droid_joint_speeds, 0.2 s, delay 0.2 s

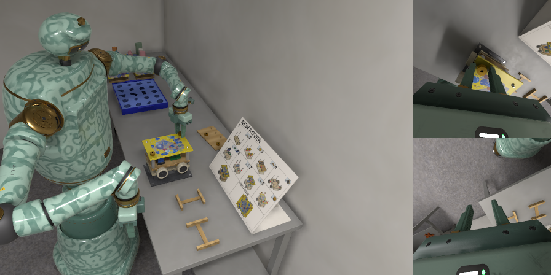R joints 47 75 -42 122 120 -118 66, 373 -368 222, 1 0 -100, -26 97 0, 42. L joints 75 48 -80 115 111 -110 -29, 419 207 177, 0 0 -100, 76 -64 0, 30. Torso joints 366. Base. Camera 619 -930 1008, -5 80 -59, 99 11 6

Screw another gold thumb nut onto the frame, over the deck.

[0.00, 0.00, 0.00, 0.00, 0.00, 0.00, 0.00, 0.62, 0.19, 0.01, -0.23, 0.01, -0.01, 0.16, 1.97, 0.72, 0.000, 0.000, 0.000, 0.00]
